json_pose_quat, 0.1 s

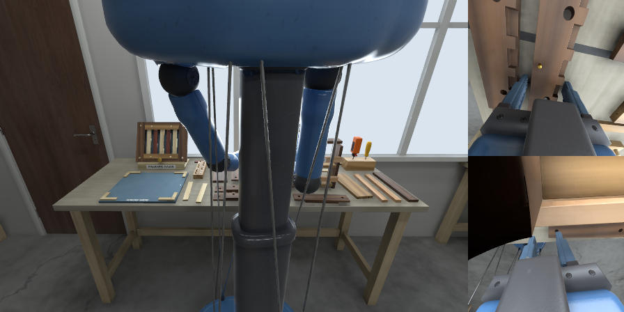R 361 -287 141, 0 0 -100, 0 -100 0, 40. L 444 -97 14, 0 0 -100, 99 -12 0, 70. Base. Camera -588 139 648, 92 -11 -38, -12 -99 0
{"right": {"position": [0.361, -0.287, 0.141], "rotation": [0.002, 1.000, 0.000, 0.002], "gripper": 0.040}, "left": {"position": [0.444, -0.097, 0.014], "rotation": [0.001, 0.749, 0.663, 0.000], "gripper": 0.070}, "base": [0.000, 0.000, 0.000]}

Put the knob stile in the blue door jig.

{"right": {"rotation": [0.001, 1.000, 0.000, 0.002]}, "left": {"gripper": 0.034}}
